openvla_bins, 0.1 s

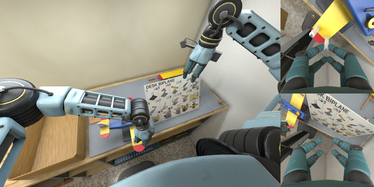R 225 -80 435, 0 63 77, 67 -57 47, 26, tips 19 -21 131, 19 21 131, -19 21 131, -19 -20 131. L 27 216 484, 14 71 69, 52 -64 56, 6, tips 19 9 131, 19 -14 131, -19 -5 130, -19 6 130. Base. Head -21 50. Camera 701, 0 -64 -77

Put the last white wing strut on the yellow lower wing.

128 128 128 128 128 128 59 128 128 128 128 128 128 128 128 128 128 128 128 128 129 129 128 128 128 0 128 128 128 128 128 128 128 128 128 128 128 128 128 128 128 128 128
